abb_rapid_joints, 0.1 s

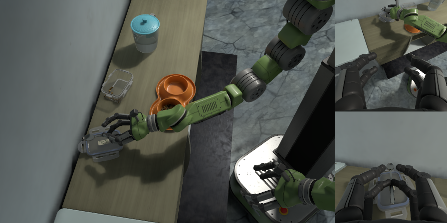R joints 5 11 31 58 -37 -42 149, 768 -367 74, 83 -51 -24, -53 -85 1, 22, tips 18 -19 146, 18 19 147, -18 6 143, -18 -7 142. L joints 10 3 75 57 113 -150 102, 560 102 227, 25 -68 -69, -94 -34 -1, 64, tips 18 40 147, 18 -40 147, -18 -40 146, -18 40 146. Torso joints 691. Camera 969 273 1128, -33 -46 -82, -81 59 0
T_ROB_R: MoveAbsJ [4.9,11.3,31.4,58.2,-37.1,-42.2,149.3], vmax, fine, tool0;
T_ROB_R: g_MoveTo 21.9;
T_ROB_R: Set_thumb [18.4,-19.0,146.5];
T_ROB_R: Set_index [18.4,18.8,146.7];
T_ROB_R: Set_middle [-18.4,6.0,142.6];
T_ROB_R: Set_ring [-18.4,-6.6,142.3];
T_ROB_L: MoveAbsJ [10.3,2.8,75.2,57.4,113.0,-149.8,101.8], vmax, fine, tool0;
T_ROB_L: g_MoveTo 64.5;
T_ROB_L: Set_thumb [18.4,40.3,146.7];
T_ROB_L: Set_index [18.4,-40.2,146.6];
T_ROB_L: Set_middle [-18.4,-40.3,146.4];
T_ROB_L: Set_ring [-18.4,40.3,146.3];
Set_torso [690.8];

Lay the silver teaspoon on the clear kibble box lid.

T_ROB_R: MoveAbsJ [4.9,12.5,28.0,57.3,-42.0,-39.6,152.7], vmax, fine, tool0;
T_ROB_R: g_MoveTo 21.7;
T_ROB_R: Set_thumb [18.4,-19.1,147.0];
T_ROB_R: Set_index [18.4,19.2,147.0];
T_ROB_R: Set_middle [-18.4,-12.4,131.7];
T_ROB_R: Set_ring [-18.4,11.8,131.5];
T_ROB_L: g_MoveTo 64.9;
T_ROB_L: Set_thumb [18.4,39.8,146.7];
T_ROB_L: Set_index [18.4,-40.5,146.6];
T_ROB_L: Set_middle [-18.4,-40.9,146.4];
T_ROB_L: Set_ring [-18.4,40.9,146.3];
